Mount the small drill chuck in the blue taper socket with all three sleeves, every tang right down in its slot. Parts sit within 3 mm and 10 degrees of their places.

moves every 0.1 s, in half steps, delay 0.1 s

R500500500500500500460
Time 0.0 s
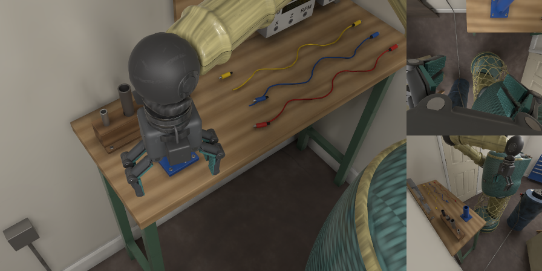C552 R487649349500600500595500533112e573591434

R496502509500500500460
R490504526500498500460
R481508551500494500463
R471512573500494500500
R465516587500494500500
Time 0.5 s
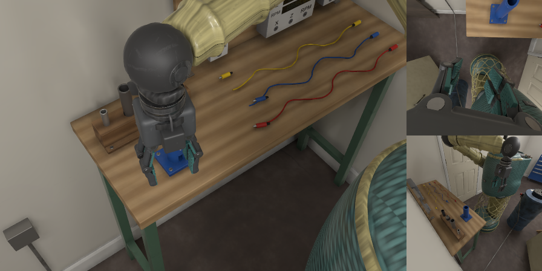C552 R483651360500600499593500535060e574595438

R464518593500492500500
R464516593500492500500
R464516593502492501500
R462518593502492501500
R461520594502492501500
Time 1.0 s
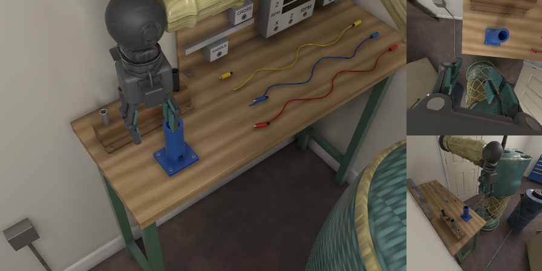C552 R473656385500600499591500542060e577604445

R463520595502492501500
R463520595502492501500
R464524593502494501500
R463526591502494501500
R463530591502492501500
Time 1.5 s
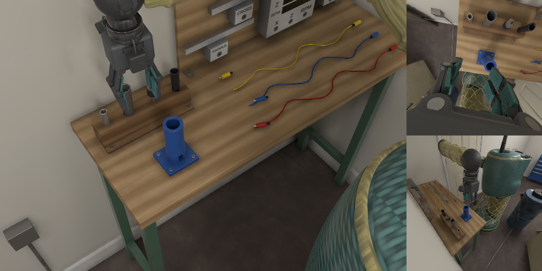C552 R462662412500600499587500549060e577613448

R464534589502492501500
R465542587502492501500
R466550584502492501500
R470554570502492501500
R478556554502492501500
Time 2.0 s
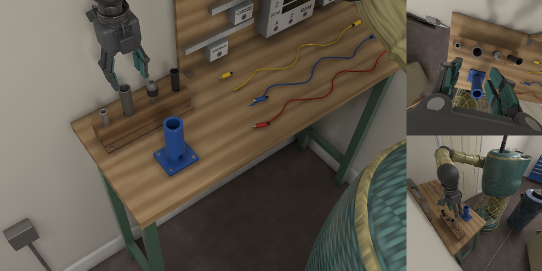C552 R453674435501600499583500555060e573623449

R485548537502494501500
R491534520502496501500
R496520509
hold
hold
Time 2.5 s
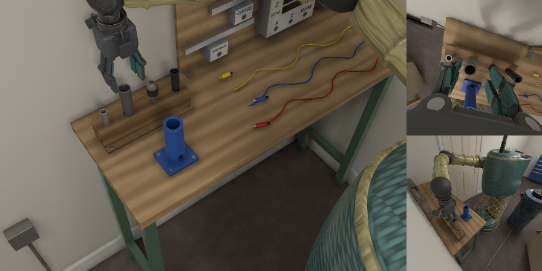C552 R451683441501600500581500558060e571628450

hold
hold
R495508491
R492520488500498500500
R494528489
R496528494
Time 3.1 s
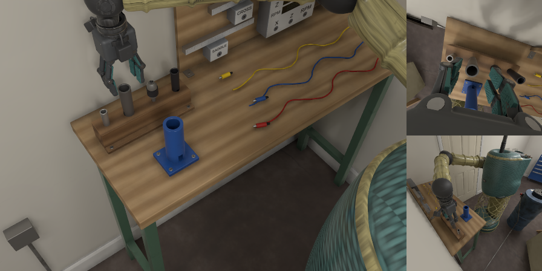C552 R450686439500600500581500559060e570629450

R499522497
R499514497
hold
R500502500
R500500500499498502460
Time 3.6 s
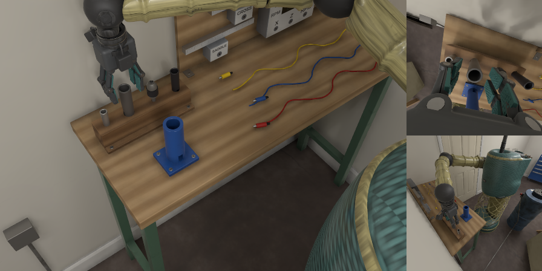C552 R450690439500600500581500559060e569631450

R500500500499498502460
R500500500500500500460
R500500500500500500466
R500500500500500500500
R500494500
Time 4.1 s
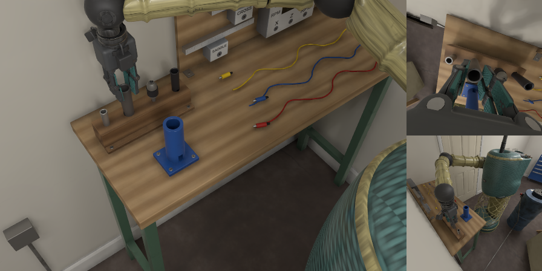C552 R450690439500600500581500559029e570631450

R500484500500502500500
R501468498500514500500
R501456498502526501500
R501442498502532501500
R501434498500536500500
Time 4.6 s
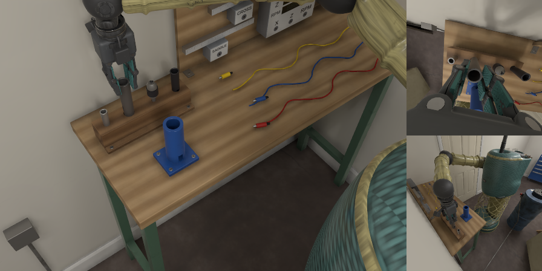C552 R450681439500600500589500545029e570626449

R504434495500538500500
R510436492500538500500
R520440485500538500500
R528444478500540500500
R534452474500540500500
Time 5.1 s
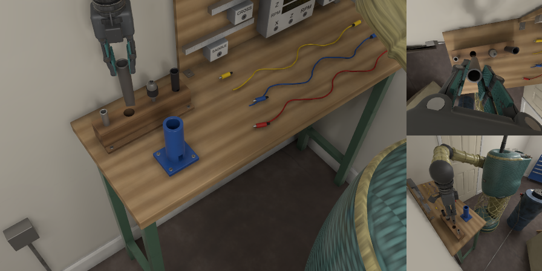C552 R454665435500600500600500509029e574615447

R538456469500538500500
R542462466500538500500
R543466464500538500500
R545472463500538500500
R545476463500538500500
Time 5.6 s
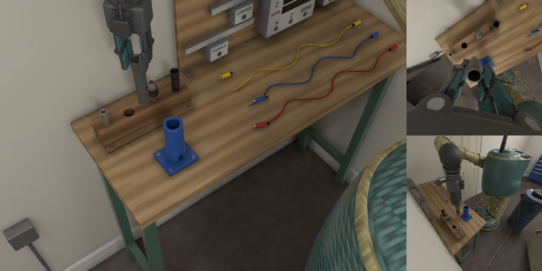C552 R465656426500600500596501472029e584605448

R548480462500538500500e537476506
R548486462500538500500e538476504
R543494464498538499500
R538498469498538499500
R529506476500538500500
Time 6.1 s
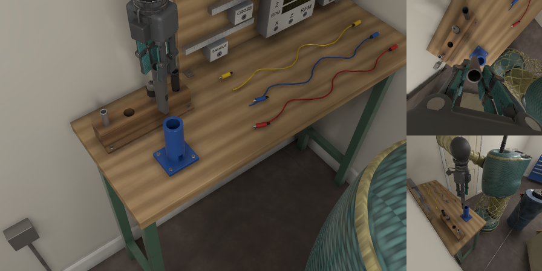C552 R477653416500600500580500439029e593598449

R521510483500538500500
R514508489500534500500
R508506493500528500500
R503502497500518500500
hold
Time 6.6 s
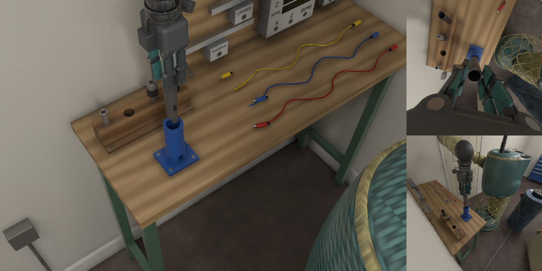C552 R481656413499600500559500419029e596594448

hold
R497506497
R496518494
R498524495
R501528498
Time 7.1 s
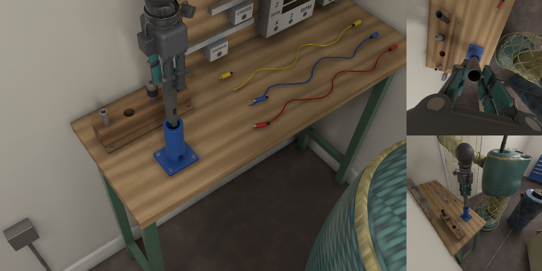C552 R480660413499600500559501419029e596596448

R503540499
R500550500
R498558499
R501560498
R503560499
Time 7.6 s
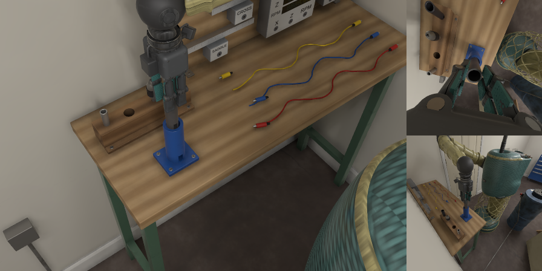C552 R480674413499600500559501419029e594602451

R501554498
R500554500
R500548500
R500540500
R500536500
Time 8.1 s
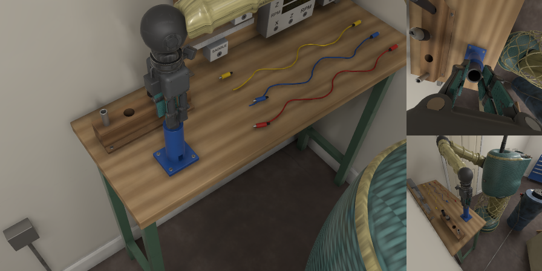C552 R480686413499600500559501419029e592607453

R500532500499500497500
R501530498
hold
hold
R499510497
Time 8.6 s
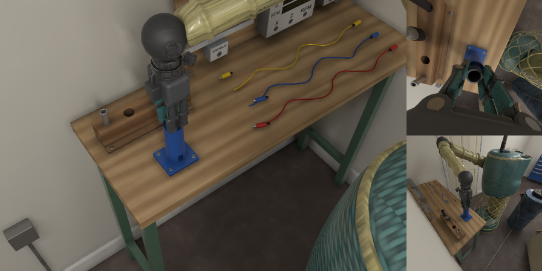C552 R481688413500600501559501419029e592608453

R499500497
R499498497
hold
hold
R500498500500500500500
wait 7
R500500500500500500517
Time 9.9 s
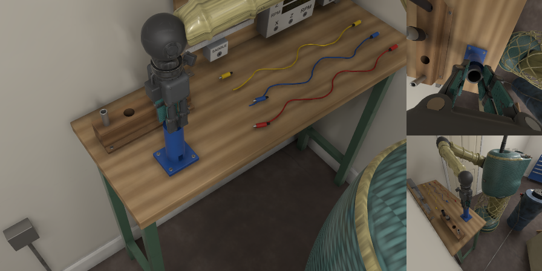C552 R480688413500600501559500419029e592608453

hold
hold
hold
R500496500
R501482498
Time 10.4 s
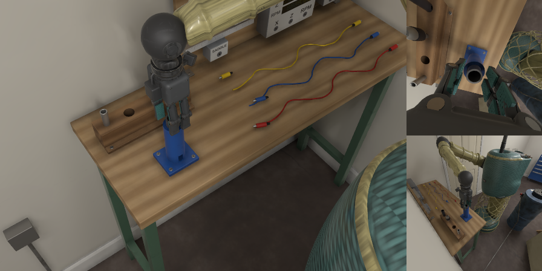C552 R480688413500600500559500419046e592608453

R500468504
R497456530
R498456558
R498470581498500499500
R498488591
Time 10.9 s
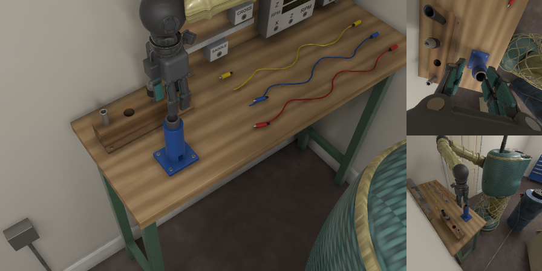C552 R480678424500600500559500419046e596605453

R498502596
R498508596
R499516594
R498524587
R497530573
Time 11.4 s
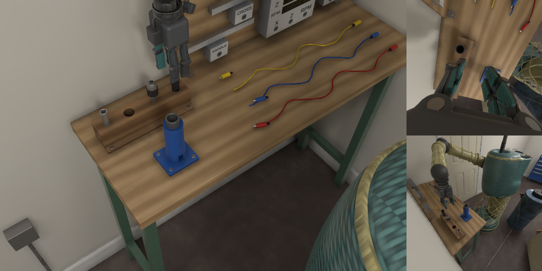C552 R480681450500600499559499419046e599612457

R498532556
R499528535
R501520518
R500510504
hold
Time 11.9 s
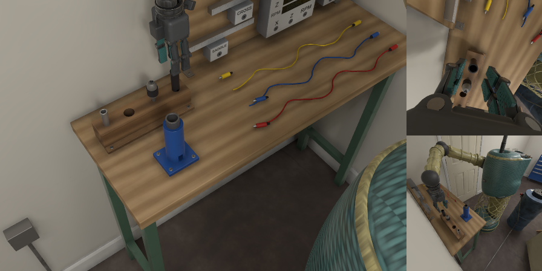C552 R479687459500600500559500419046e599616459

hold
R500502500
R497514501
R497526503
R497530501
R498530499
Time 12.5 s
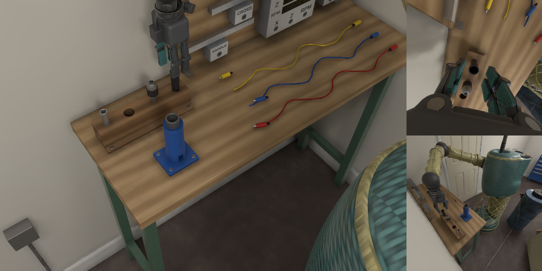C552 R479691460500600500559500419046e598619459

R500522500
R500516500
hold
hold
R501498498500500500460
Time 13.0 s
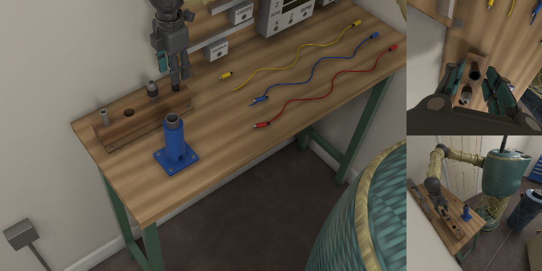C552 R479696460500600500559500419046e598621460

R501500498500500500460
R500500500500500500460
hold
hold
hold
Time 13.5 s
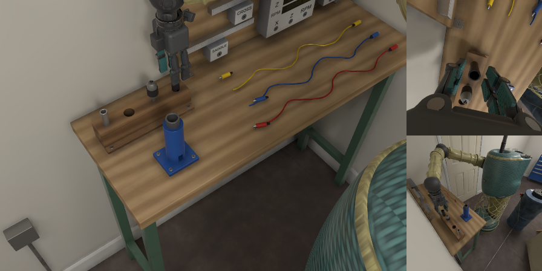C552 R479696460500600500559500419030e598621460

R500500500500500500470
hold
R498496499
R498482499
R501460498
R501428498
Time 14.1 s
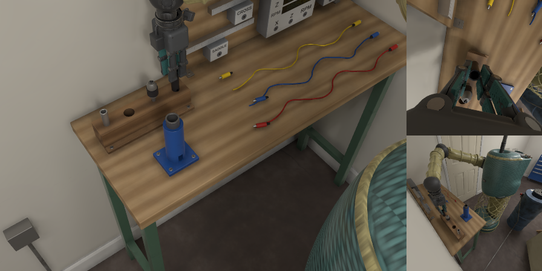C552 R479694460500600500559500419022e598619459

R500404496
R499398482
R500402462
R502412442
R503424427
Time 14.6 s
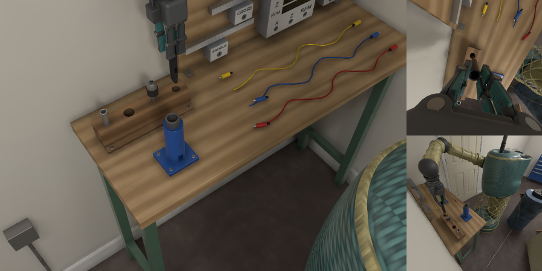C552 R479669454500600500559500419022e600605454

R503438416
R502448409
R502462400e490470482
R503472398
R503488407
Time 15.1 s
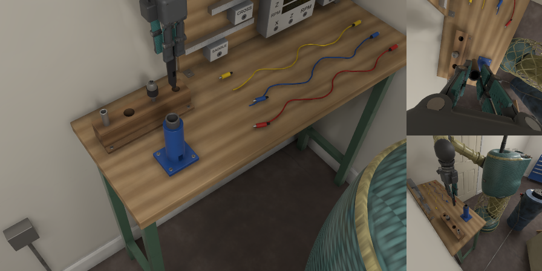C552 R480654429500600500559500419022e598595449

R502502419
R502512444
R502516468
R501510487
hold
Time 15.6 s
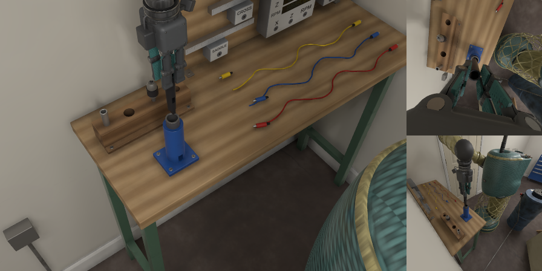C552 R481656413500600500559500419022e596593447

hold
R498510499
R499522497
R500528500
R500530500
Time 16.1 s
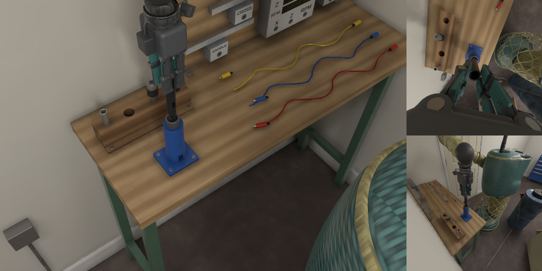C552 R480659413500600500559500419022e595594448

R501542498
R501554498
R500560500
R500558500
R500556500
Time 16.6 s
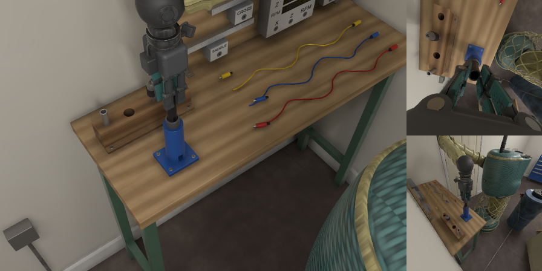C552 R480671413500600500559500419022e594599450

R499558502
R499554502
R500548500
R502544501
R502540501
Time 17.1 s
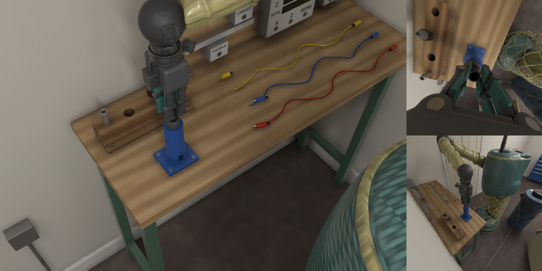C552 R480681413500600500559500419021e593603451

R500532500
R500520500
R500508500
R500496500
R500494500
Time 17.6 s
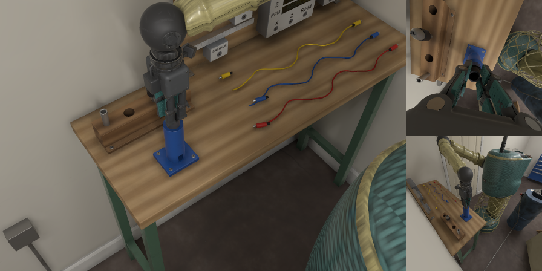C552 R480683413500600500559500419021e593604452

hold
hold
R501498498
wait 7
R500500500500500500517
hold
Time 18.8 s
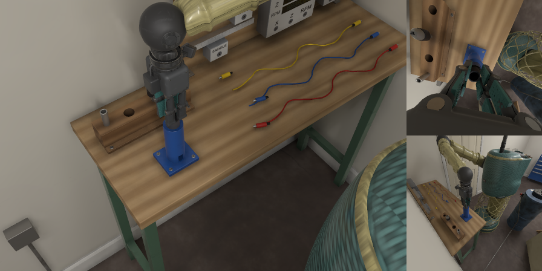C552 R480683413500600500559500419022e592604452

hold
hold
R500496500
R500478500
R490462502
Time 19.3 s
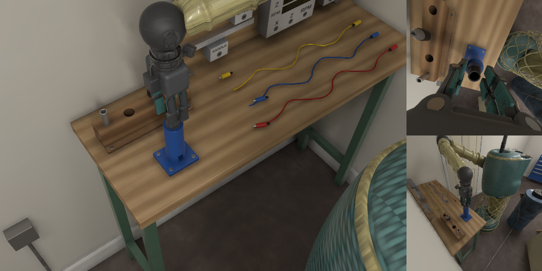C552 R480681413500600500559500419038e593603451

R463458514
R434464525500500500497
R413482531
R406502532
R406518532
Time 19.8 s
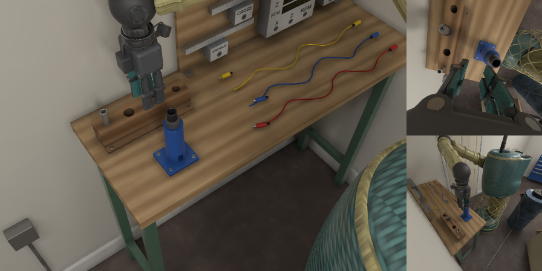C552 R462674419500600499559499419035e579604446

R410530534
R413542533
R421550530
R436556524
R456556515
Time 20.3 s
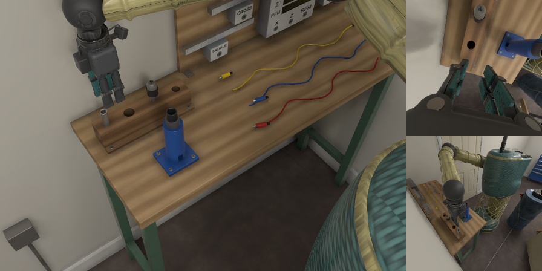C552 R440685428501600499559499419035e560617439

R474544508
R489530504
R497514501
hold
hold
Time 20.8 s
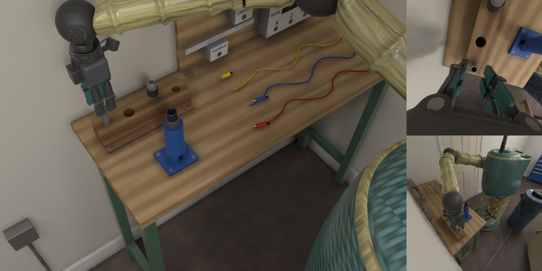C552 R437692429500600500559500419035e556621438

R498512499
R496526498
R496532498
R500530500
R502522501
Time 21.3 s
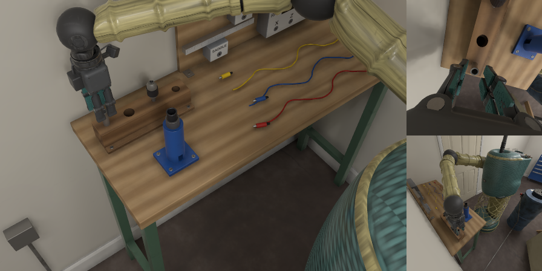C552 R436699429500600500559500419035e555625438

R502514501
R500508500
hold
hold
R501498498500500500465
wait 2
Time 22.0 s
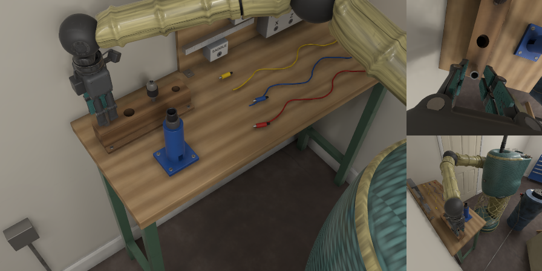C552 R436701429500600500559500419035e555625439

R500500500
hold
hold
hold
hold
R500492500
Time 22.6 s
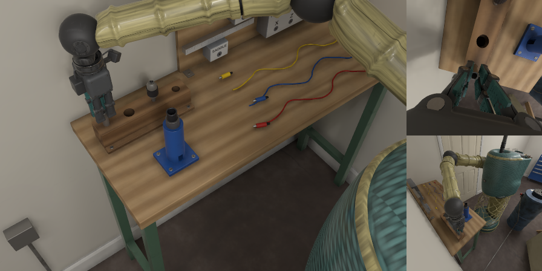C552 R436701429500600500559500419014e555625439

R500478500
R500460500
R500444500
R500444500
R501460498
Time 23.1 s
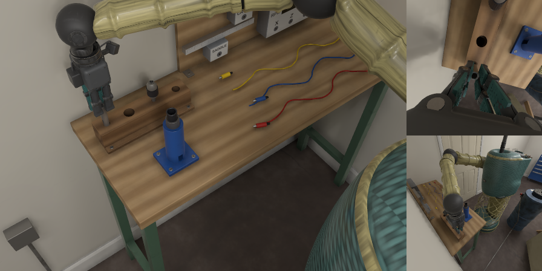C552 R436691429500600500559500419014e556620438

R501478498
hold
hold
hold
R500492500500486500500
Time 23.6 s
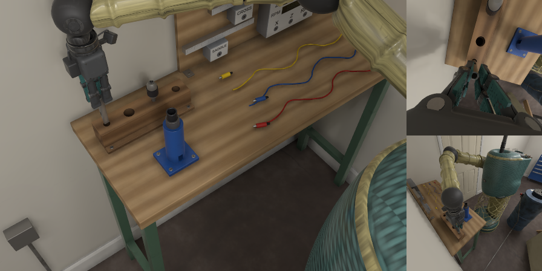C552 R436687429500600500559500419014e556619437

R500480500500474500500
R503464497500466500500
R509452495500462500500
R516444494501462498500
R524438491501462498500
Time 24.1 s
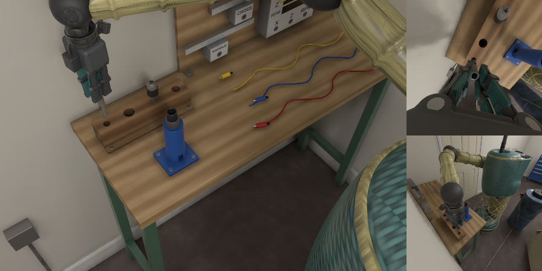C552 R438679428500600500579500439014e558616437

R532438488500462500500
R539442487500462500500
R544450485498462499500
R548452482498462499500
R553458480499462497500
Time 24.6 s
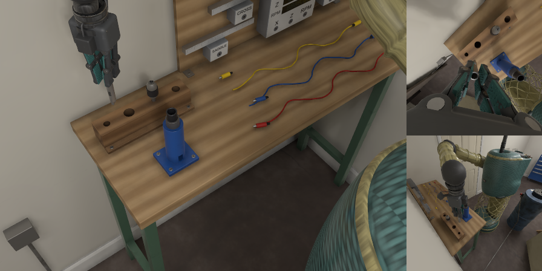C552 R448663425500600500596501472014e569608442

R556462479499462497500
R557468480498462499500
R560472479498462499500
R563478478498462499500
R564484476500462500500
